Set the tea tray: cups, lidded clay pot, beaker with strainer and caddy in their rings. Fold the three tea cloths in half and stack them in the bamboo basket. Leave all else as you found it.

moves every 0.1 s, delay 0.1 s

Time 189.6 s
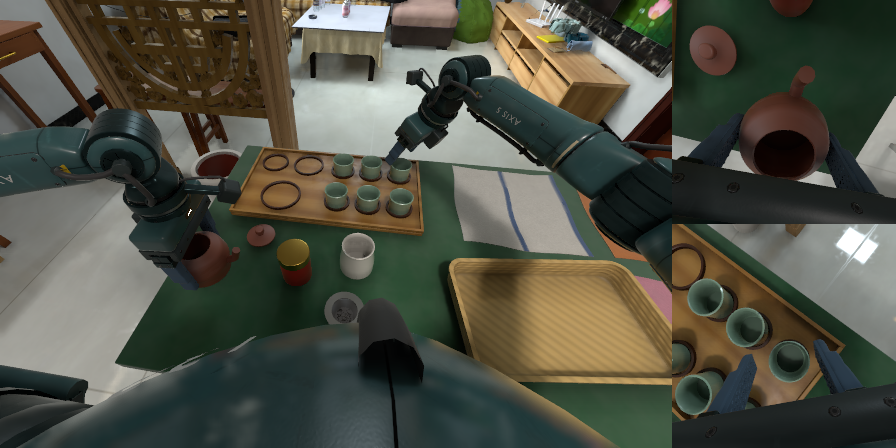C550 R537597382472590532575500566065e585554297 L445599310500600500494500400086e377541279 E508550

R510477486 L508493519
R513477483 L509494521
R516482479499501500500 L510495522
R519488475 L510497523
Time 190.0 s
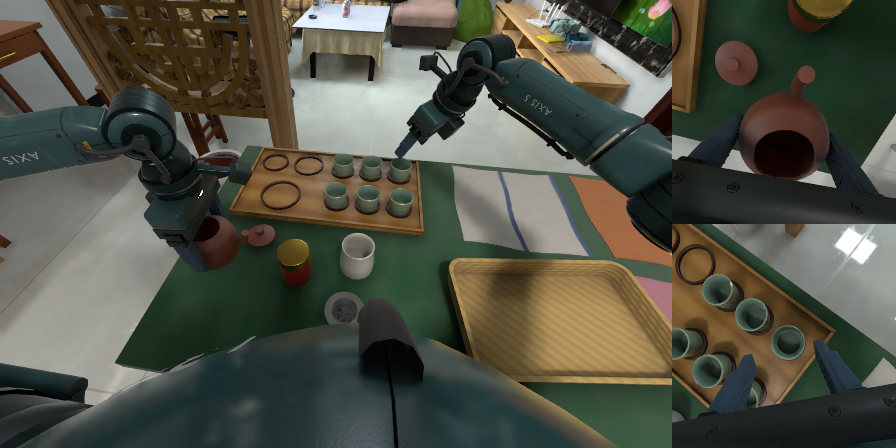C550 R541588377472590533575499566065e593551294 L448596318500600500494500400086e380541285 E508550

R520493474499501500500 L510498523
R521495473 L510499523
R521496473498501499500 L510500523501500500500
R521496473 L510500523
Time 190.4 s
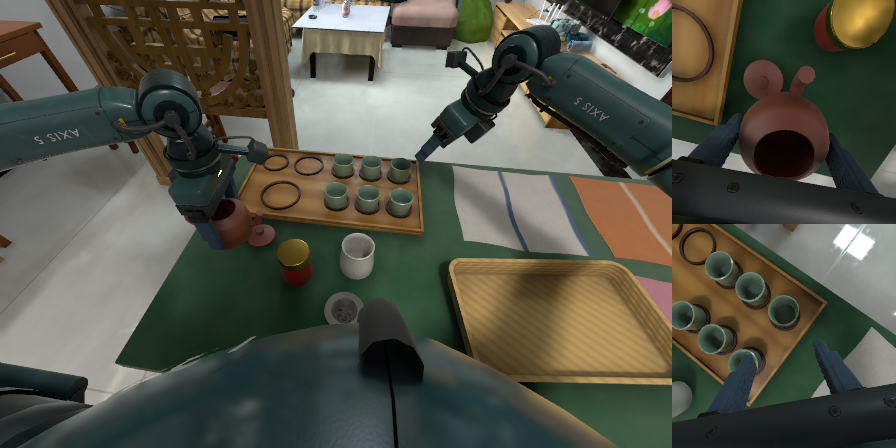C550 R551584364473591532576500565065e607551284 L453595329500600499494499400086e387542294 E508550

R520496473 L509500523
R521496473499501500500 L510500523
R521496473498501499500 L510500523e515496514
R521496473498501499500 L510500523e515496513
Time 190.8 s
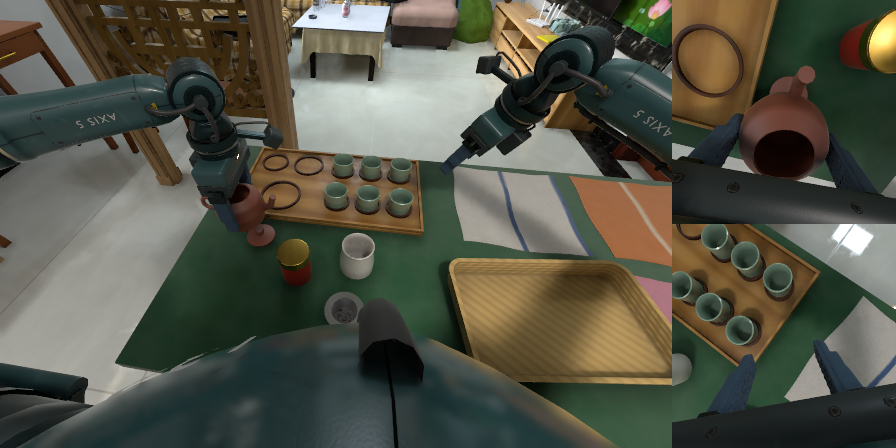C550 R559582354474591531577500564065e615550277 L456595337500600500494500400086e392542299 E508550

R521496472 L509499523
R521496472499501500500 L509499523
R521496473499501499500 L510500523
R521496474498501499500 L510500523
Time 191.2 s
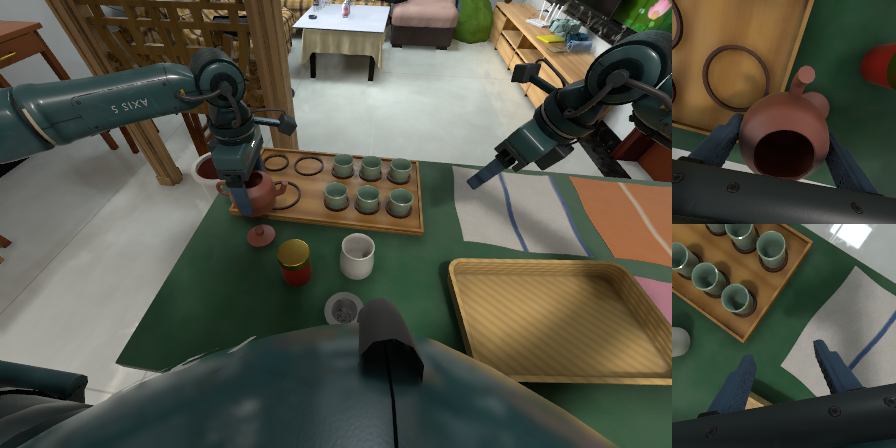C550 R567581342476592530578500563065e623549266 L460596347500600500494500400086e399542304 E508550

R521496473 L510500523
R521496472499501500500 L510500523
R521495472499501499500 L510501522
R521496473498501499500 L509503520501500501500
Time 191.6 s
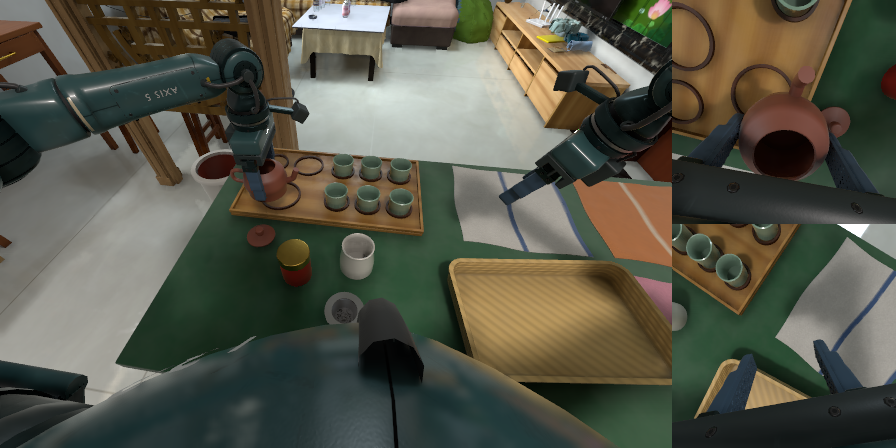C550 R576579331477593529579500562065e629547254 L465596357500600499494499400086e407542309 E508550

R520496474 L506508515
R520496474499501500500 L504512510
R519496476499502499500 L501513505
R516496479 L501512501
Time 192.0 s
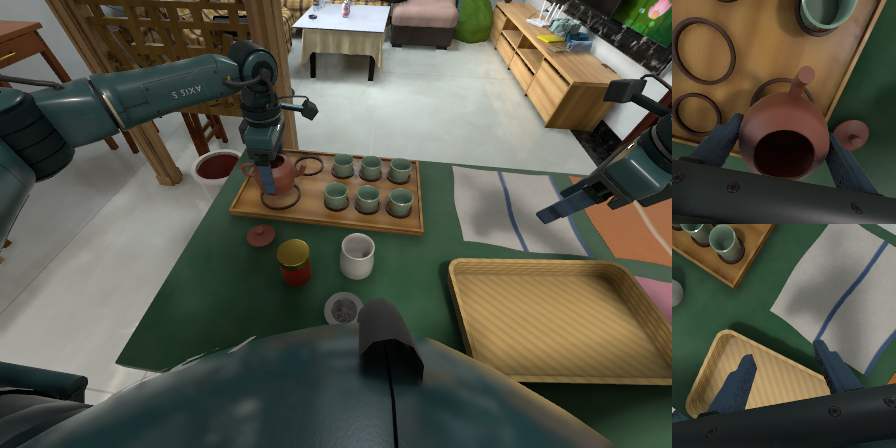C550 R585577320478593528580500560065e634544241 L468599363500600500494500400086e413543312 E508550

R511497485 L500508500
R507499490 L500505499
R503500495 L500502500
hold
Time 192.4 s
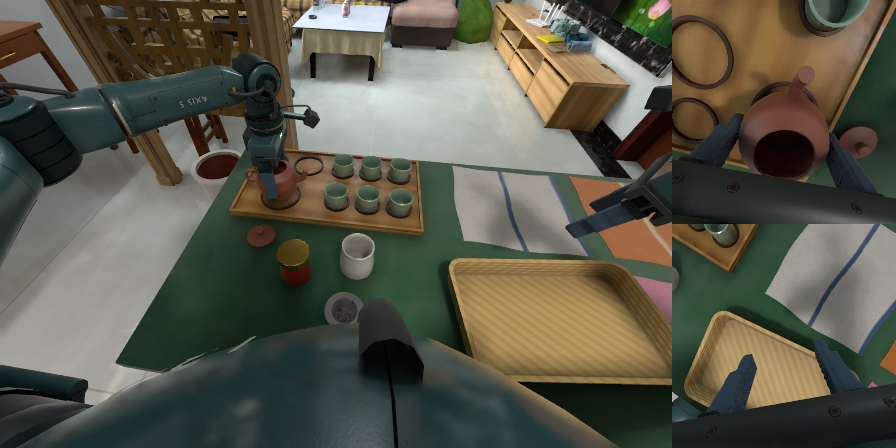C550 R590576313479594528580500559065e635542232 L468603364500600500494500400086e413545312 E508550

hold
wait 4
L499499500
hold
L500499500
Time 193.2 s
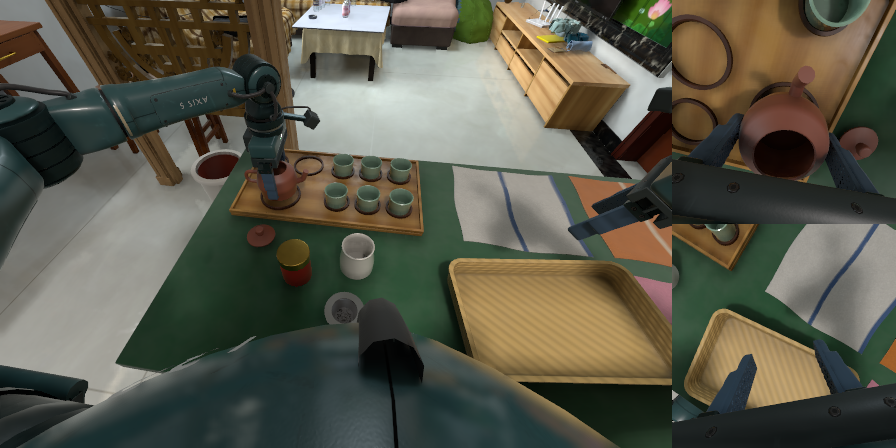C550 R591576312479594528580500559065e635542232 L468603364500600500494500400086e413545312 E508550

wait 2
L500500500
L500501500
L501503500500500499500
L501504500
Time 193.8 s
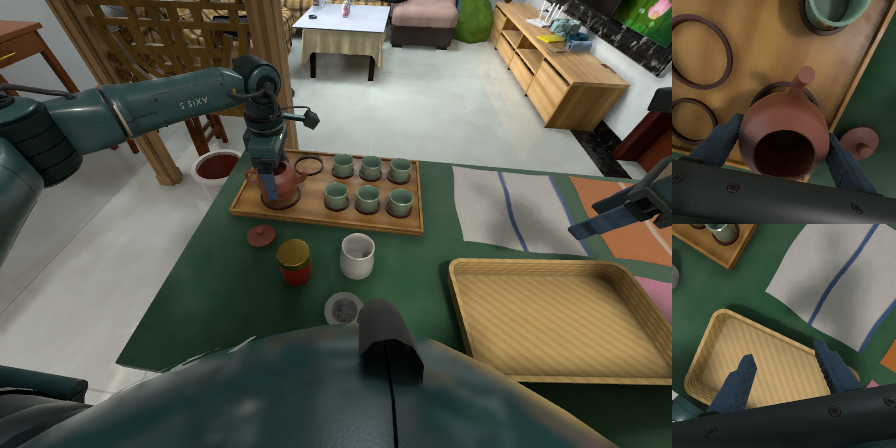C550 R590576312479594528580500559065e635542232 L468604364500600500494500400086e413545312 E508550

L500505500
L500505500
L500505500
L500505500
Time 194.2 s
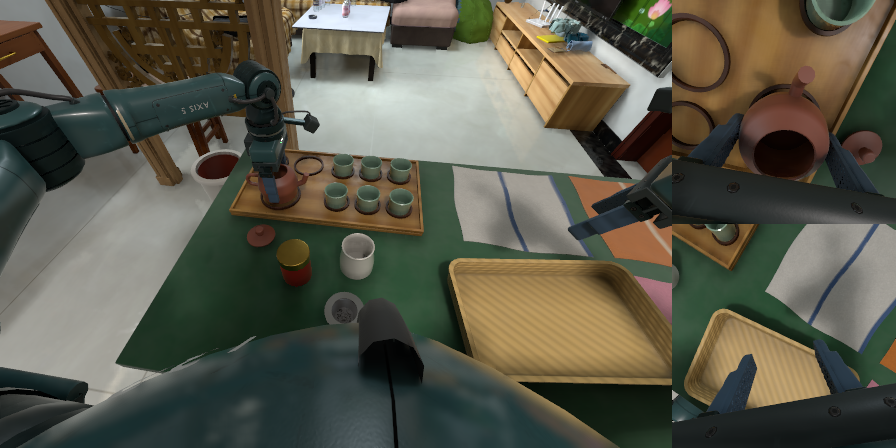C550 R590576312479594528580500559065e635542232 L468606364500600500494500400086e413546312 E508550

L500505500
L500504500
L500502500
L500501500
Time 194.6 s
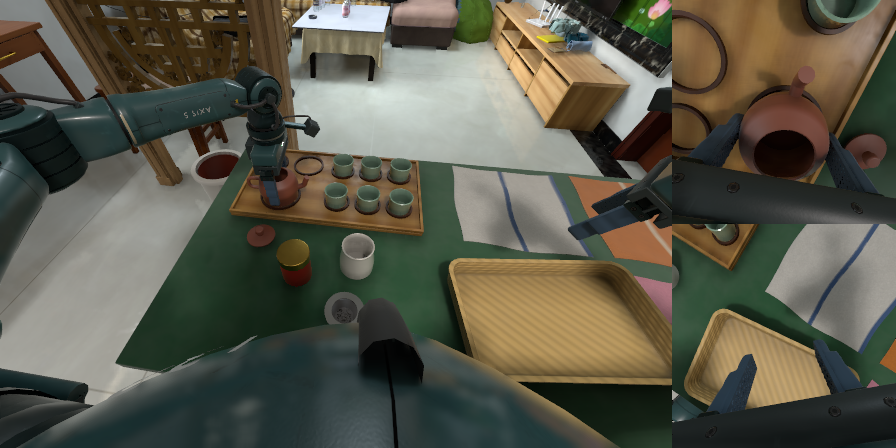C550 R591576312479594528580500559065e635542232 L468608364500600500494500400086e414547312 E508550

hold
hold
L500502500500500500518
hold
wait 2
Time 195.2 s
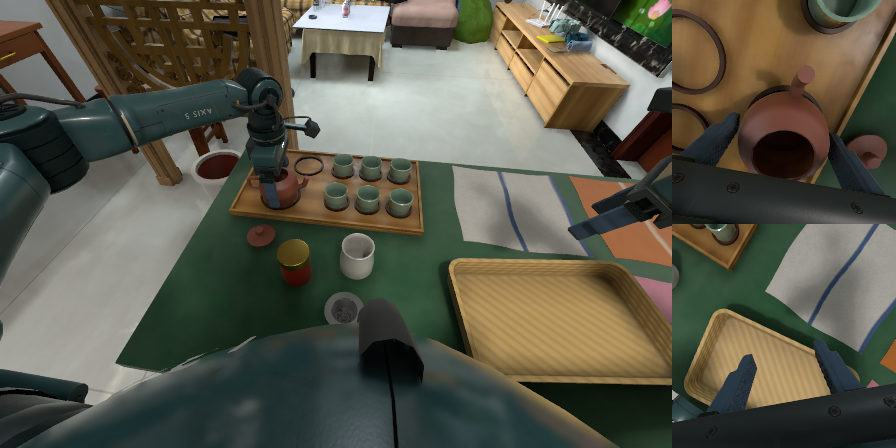C550 R590576312479594528580500559065e635542232 L468608364500600500494500400100e414547312 E508550

hold
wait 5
L500497500
L500493500
L500486500
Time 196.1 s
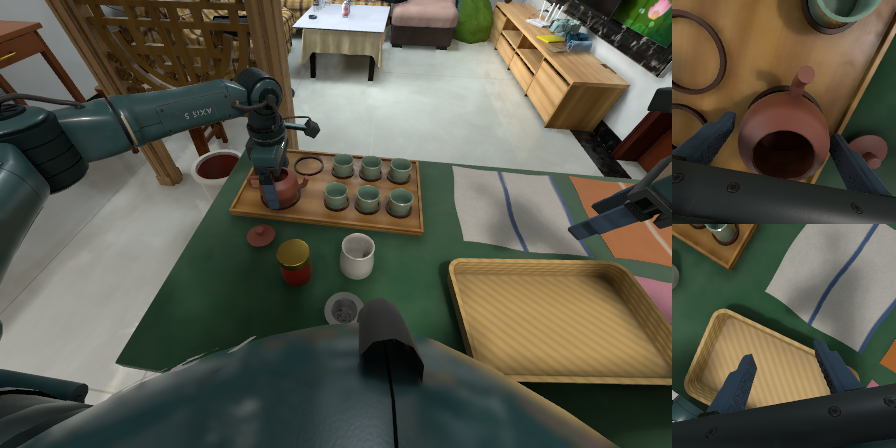C550 R590576312479594528580500559065e635542232 L468608364500600500494500400104e414547312 E508550

L500481500
L500476500
L500473499
L499473493
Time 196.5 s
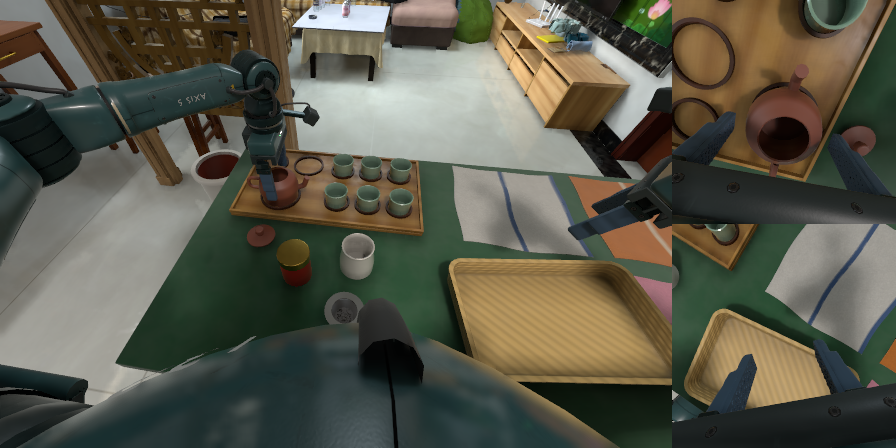C550 R591576312479594528580500559065e635542232 L468599364500600500494500400104e413543312 E508550

L497476486
L494486475
L492496466
L491501461
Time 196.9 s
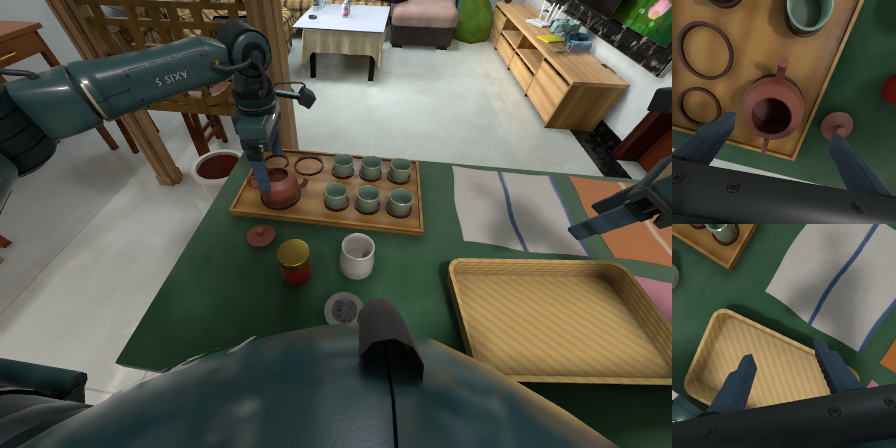C550 R591576312479594528580500559065e635542232 L467591358500600501494501400104e409540310 E508550

L491501461499500500500
L492503462
L492506464e481499486
L494515474
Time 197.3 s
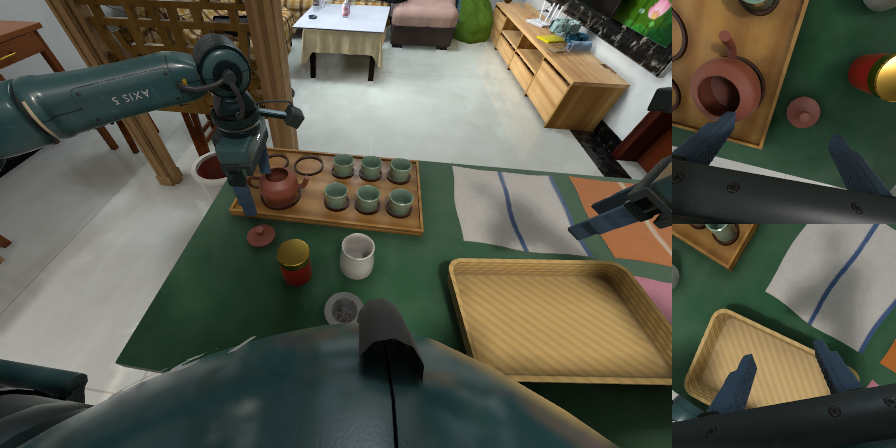C550 R591576312479594528580500559065e635542232 L463592342500600500494501400104e398541304 E508550

L497521486
L499520495
L500514498
L500507500
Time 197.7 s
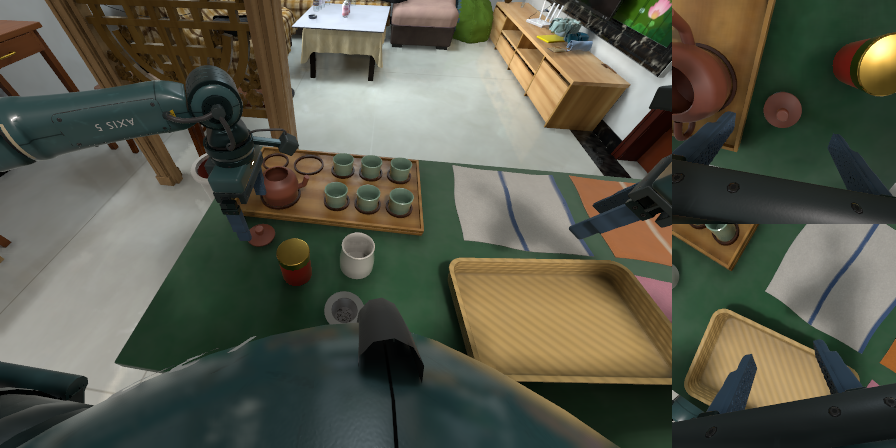C550 R591576312479594528580500559065e635542232 L461598335500600500494500400104e394542301 E508550

hold
hold
hold
L500500500500500500496
hold
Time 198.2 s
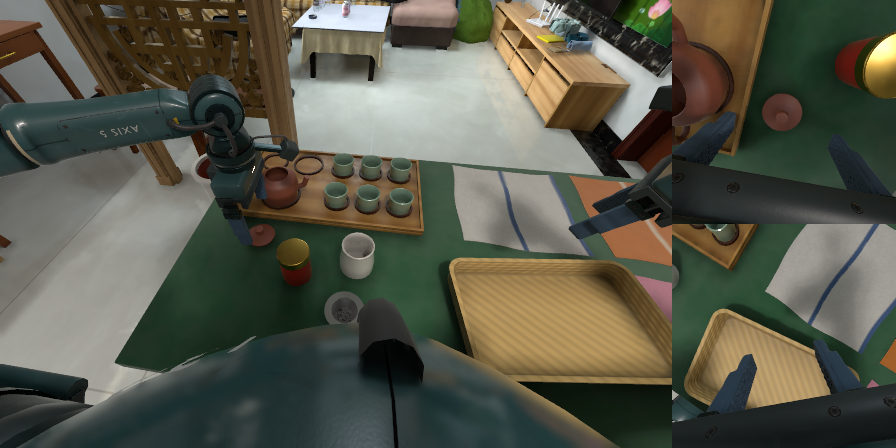C550 R590576312479594528580500559065e635542232 L461600335500600500494500400104e394543301 E508550

L500500500500500500496
hold
L500500500500500500496
hold
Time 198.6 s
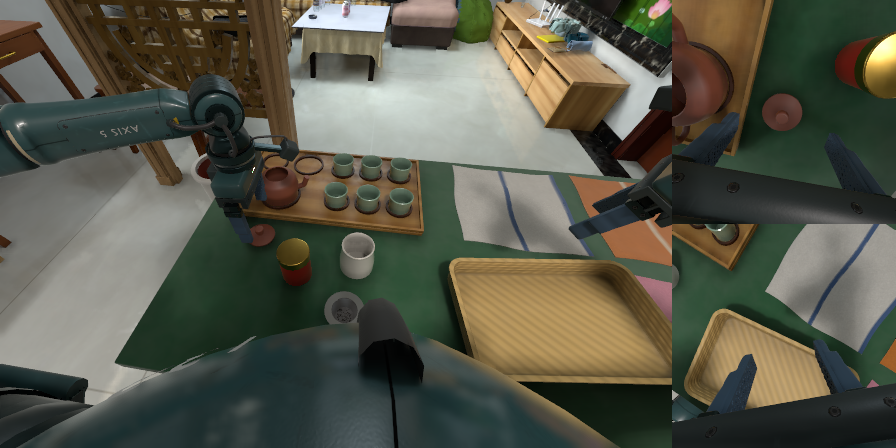C550 R590576312479594528580500559065e635542232 L461600335500600500494500400096e394543301 E508550

L500500500500500500496
hold
L500500500500500500496
hold
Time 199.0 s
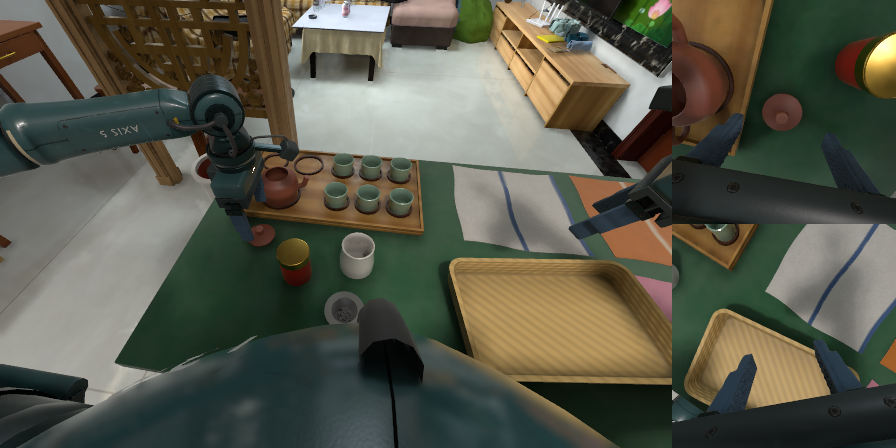C550 R590576312479594528580500559065e635542232 L461600335500600500494500400085e394543301 E508550

L500500500500500500496
hold
L500500500500500500496
hold
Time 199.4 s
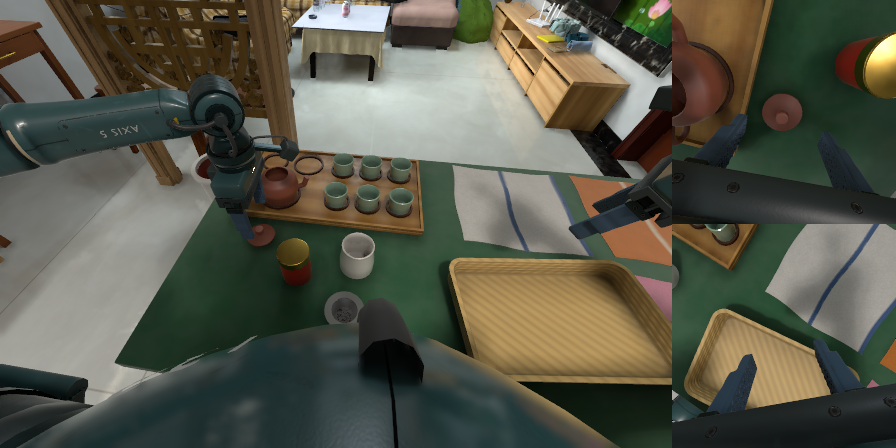C550 R590576312479594528580500559065e635542232 L461600335500600500494500400080e394543301 E508550

L500500500500500500496
hold
L500500500500500500496
hold
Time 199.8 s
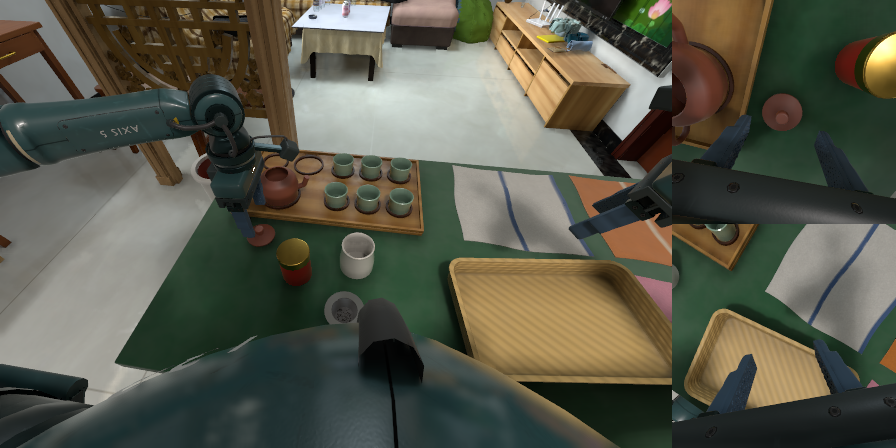C550 R591576312479594528580500559065e635542232 L461600335500600500494500400072e394543301 E508550

L500500500500500500496
hold
L500500500500500500496
hold
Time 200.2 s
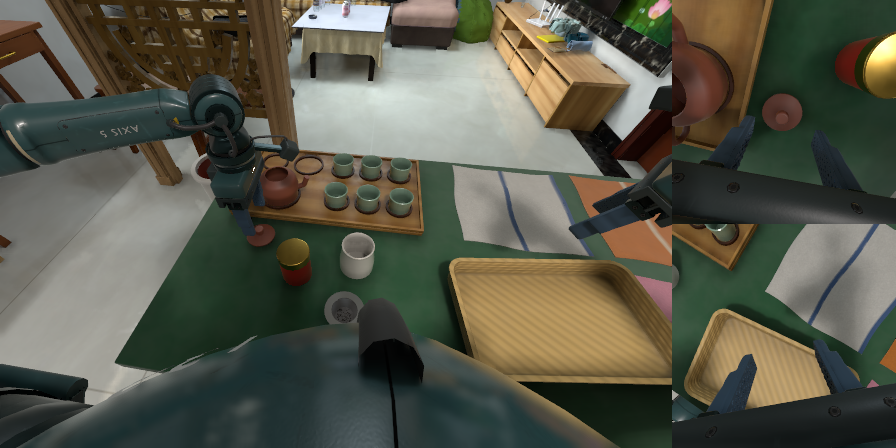C550 R591576312479594528580500559065e635542232 L461600335500600500494500400064e394543301 E508550

L500500500500500500496
hold
L500500500500500500496
hold
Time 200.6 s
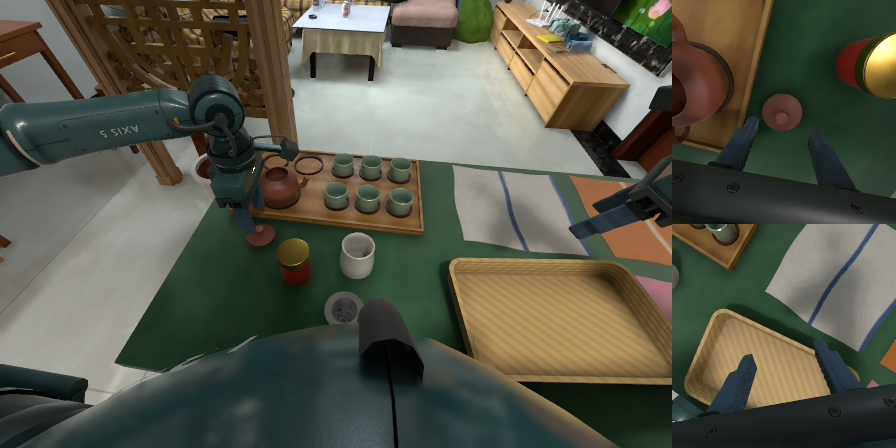C550 R591576312479594528580500559065e635542232 L461600335500600500494500400056e394543301 E508550

L500500500500500500496
hold
L500500500500500500496
hold
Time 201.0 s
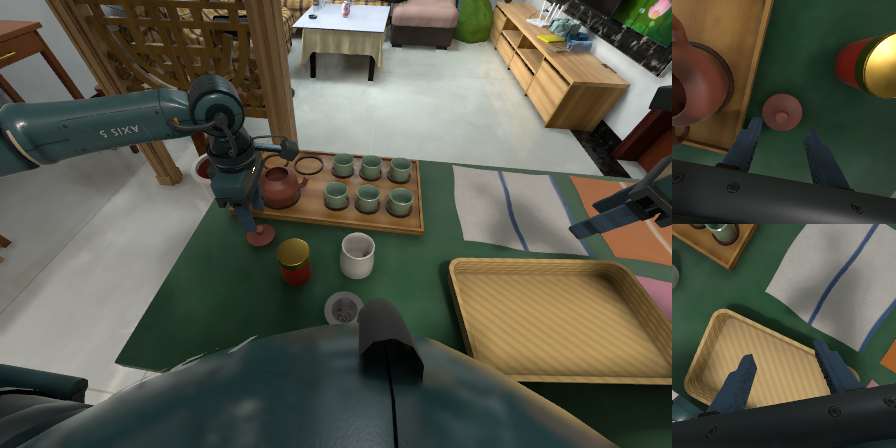C550 R590576312479594528580500559065e635542232 L461600335500600500494500400048e394543301 E508550

L500500500500500500496
hold
hold
L500501500
L500503500
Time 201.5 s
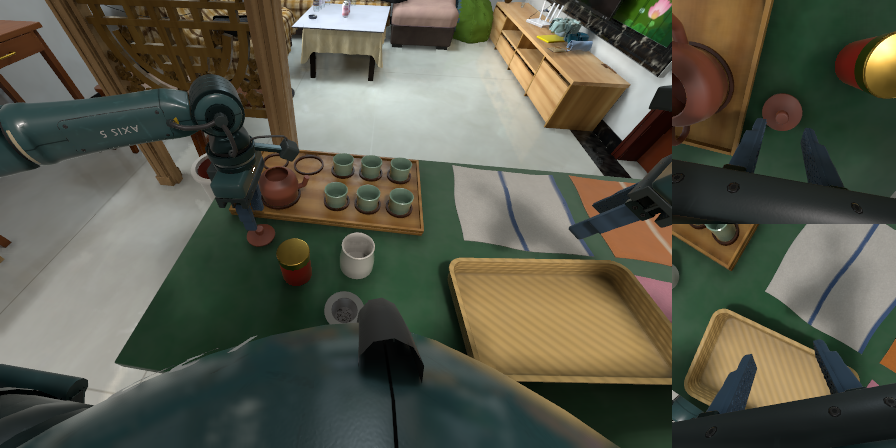C550 R590576312479594528580500559065e635542232 L461600335500600500494500400040e394543301 E508550

L500505500
L500507500
L500509500
L500509500
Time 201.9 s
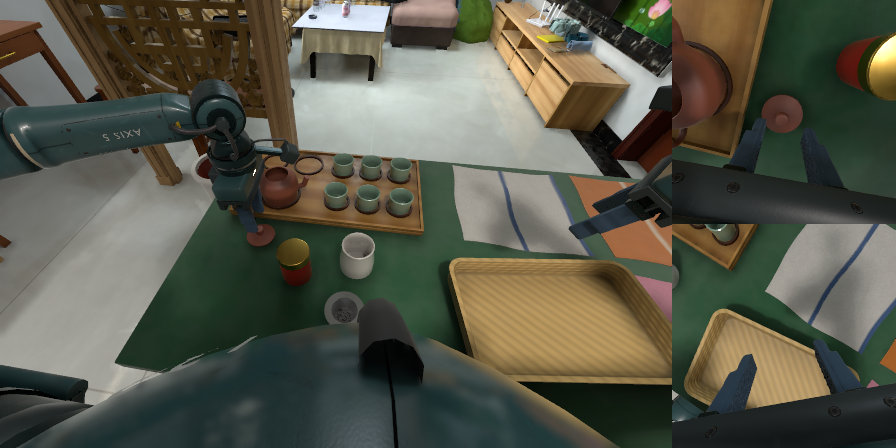C550 R591576312479594528580500559065e635542232 L461602335500600500494500400040e395544301 E508550

L500509501
L500509500
L499509500
L499509500
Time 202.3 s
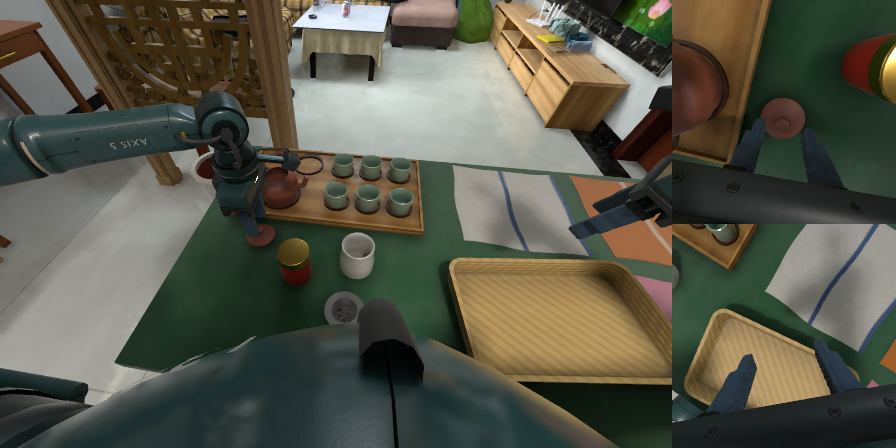C550 R590576312479594528580500559065e635542232 L461606335500600500494500400040e395546301 E508550

L500509501
L500508500
L500507500
L500506500
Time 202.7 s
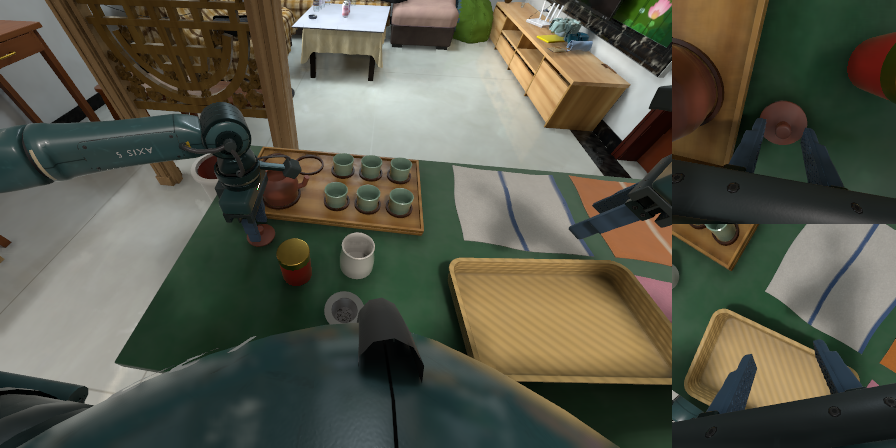C550 R591576312479594528580500559065e635542232 L461609335500600500494500400040e395547301 E508550

L500504501
L500502500
hold
L500500500
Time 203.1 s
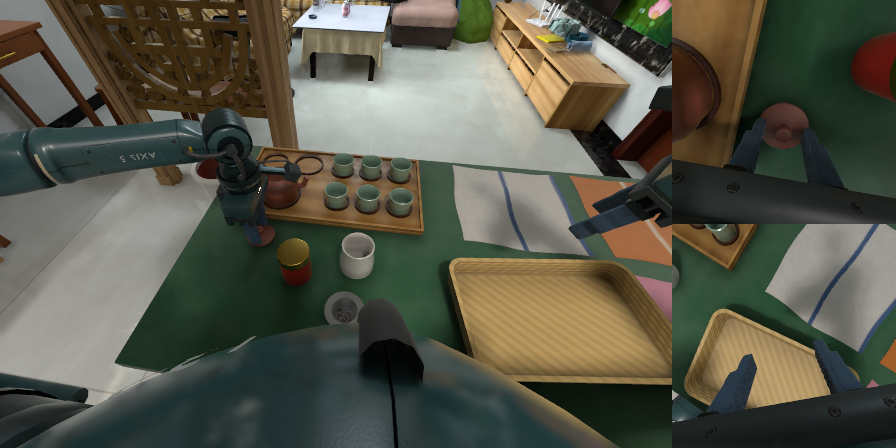C550 R590576312479594528580500559065e635542232 L461611335500600500494500400040e395548301 E508550

hold
hold
L500500500500500500497
hold
L500500500500500500497
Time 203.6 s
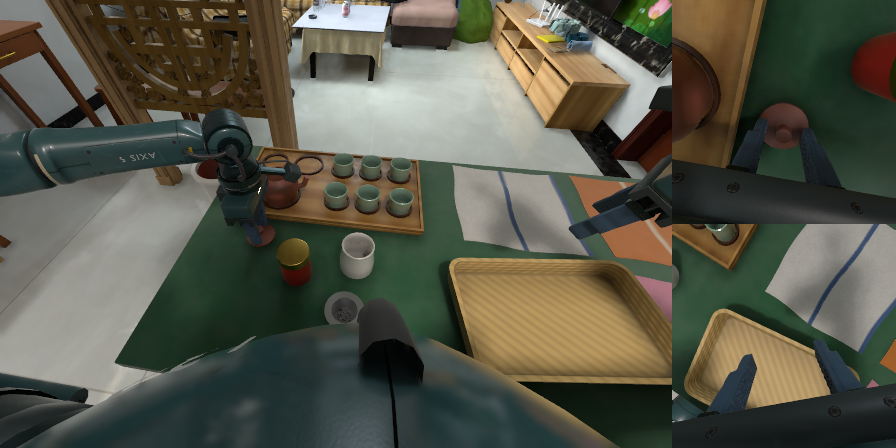C550 R591576312479594528580500559065e635542232 L461611335500600500494500400037e395548301 E508550

hold
L500500500500500500497
hold
L500500500500500500497
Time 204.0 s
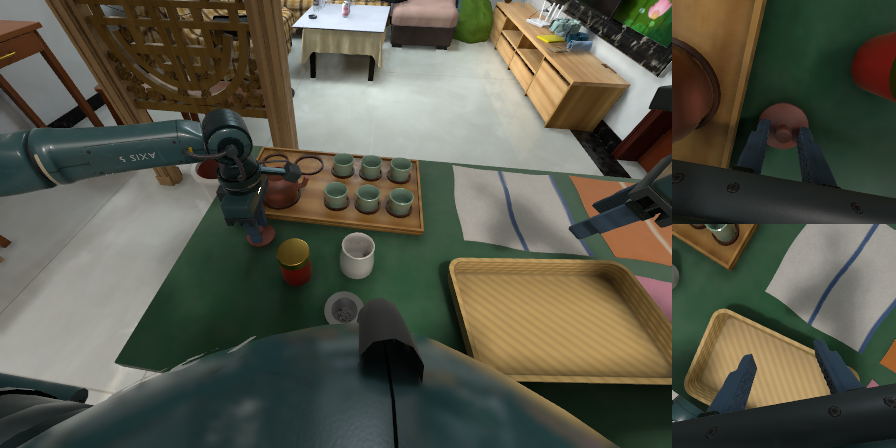C550 R590576312479594528580500559065e635542232 L461611335500600500494500400031e395548301 E508550

hold
L500500500500500500497
hold
L500500500500500500497
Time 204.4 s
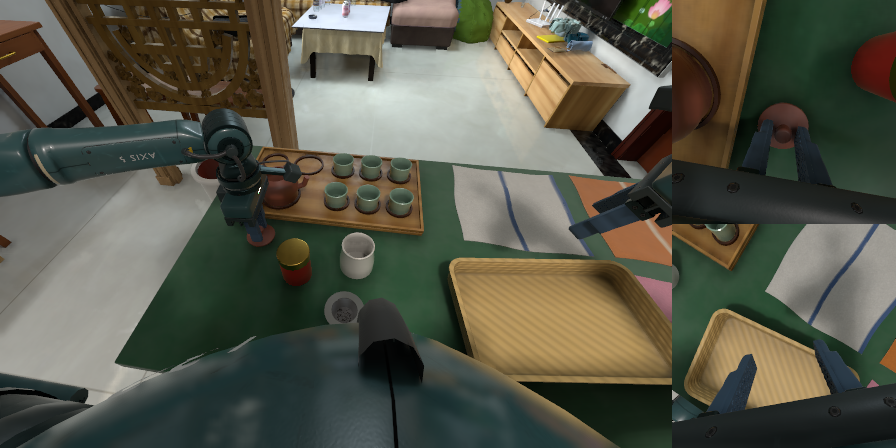C550 R591576312479594528580500559065e635542232 L461611335500600500494500400025e395548301 E508550

hold
L500500500500500500497
hold
L500500500500500500497
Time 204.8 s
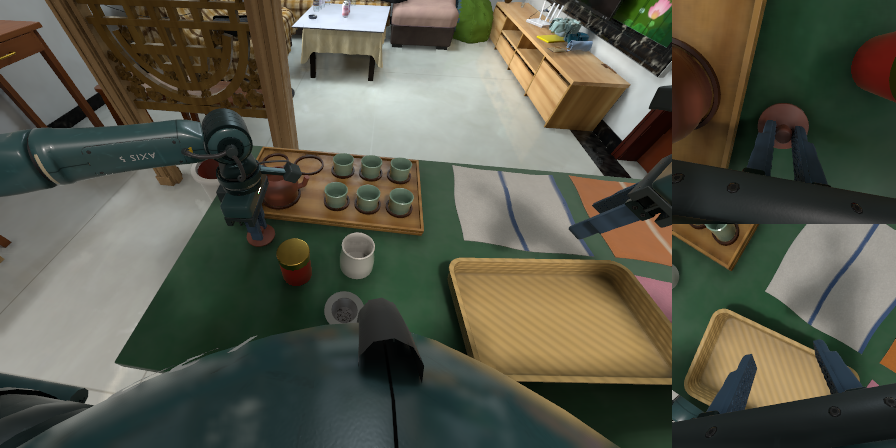C550 R591576312479594528580500559065e635542232 L461611335500600500494500400019e395548301 E508550

hold
L500500500500500500497
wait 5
L500497500
L500494500
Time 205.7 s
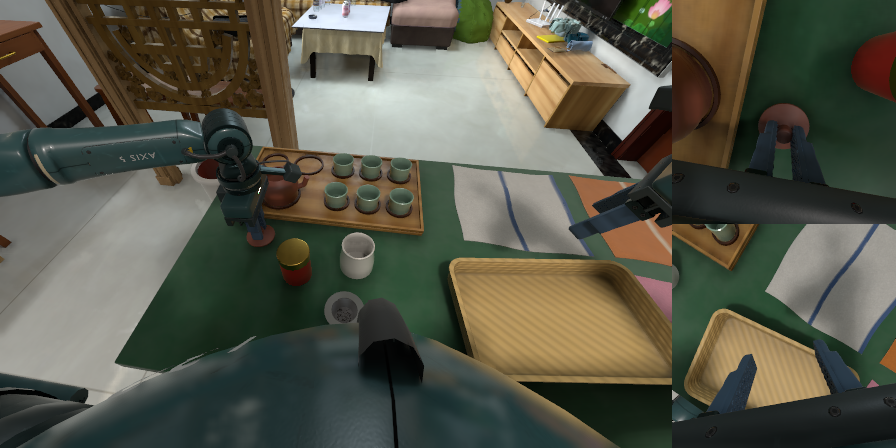C550 R590576312479594528580500559065e635542232 L461611335500600500494500400017e395548301 E508550

L500489500
L500484500
L500479500
L500476500
